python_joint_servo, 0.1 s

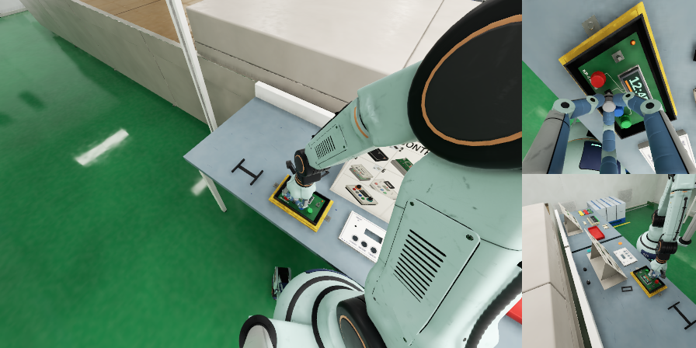R joints -20 19 134 -6 22 114, 316 118 913, 0 0 -100, 1 -100 0, 15, tips 0 -16 145, 13 7 146, -13 7 146. Torso joints 300. Base. Camera 38 218 1536, 51 6 -86, 12 -99 0
arm.servo_j([-0.344, 0.333, 2.331, -0.102, 0.382, 1.995])
arm.gripper.move(0.015)
arm.move_thumb(0.000, -0.016, 0.145)
arm.move_index(0.013, 0.007, 0.146)
arm.move_middle(-0.013, 0.007, 0.146)
torso.move(0.300)
base.move(0.000, 0.000, 0.000)

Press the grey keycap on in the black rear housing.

arm.servo_j([-0.344, 0.371, 2.328, -0.107, 0.349, 2.001])
arm.gripper.move(0.000)
arm.move_thumb(0.000, -0.006, 0.141)
arm.move_index(0.000, 0.000, 0.139)
arm.move_middle(0.001, 0.000, 0.138)
